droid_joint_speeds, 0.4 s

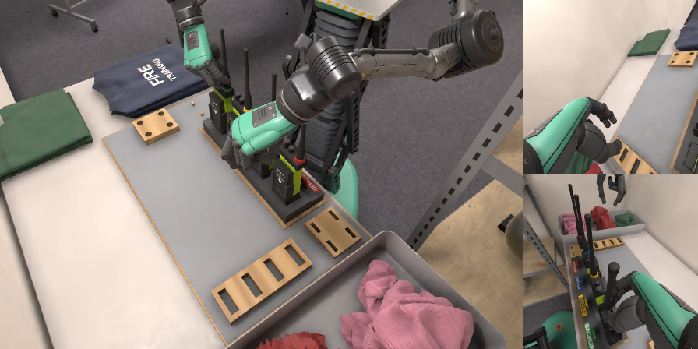R joints 24 53 -42 115 72 -61 20, 366 -102 232, -38 30 -88, 83 53 -18, 11, tips 13 33 124, 24 58 126, 6 59 125, -10 41 57, -21 41 52. L joints 48 33 -35 79 64 -73 -23, 581 177 313, -1 -2 -100, -70 71 -1, 30, tips 15 -24 124, 24 -69 126, 7 -69 125, -10 -40 66, -22 -39 59. Torso joints 455. Base. Camera 888 441 786, -48 -39 -79, -63 78 0

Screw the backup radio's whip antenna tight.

[-0.83, -0.37, 0.35, 0.69, -2.09, -0.58, 2.47, 1.00, 0.003, 0.000, 0.000, 0.000, 0.000, 0.000, 0.000, 0.000, 0.000, 0.001, 0.003, -0.002, 0.000, 0.000, 0.000, 0.00, 0.00, 0.00, 0.00, 0.00, 0.00, 0.00, 0.69, 0.000, 0.000, 0.000, 0.000, 0.000, 0.000, 0.000, 0.000, 0.000, 0.000, 0.000, 0.000, 0.000, 0.000, 0.000, -0.001, 0.000, 0.000, 0.000]
